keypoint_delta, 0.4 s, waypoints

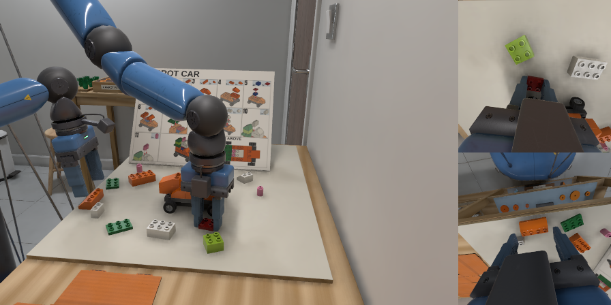R -315 336 670, 15 99 -1, 5 0 100, 74. L -38 374 577, 0 100 0, -96 0 28, 31. Base. Camera 396, 1 36 93, 100 -1 0

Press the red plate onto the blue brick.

L499477502510501497491501503 B500500500
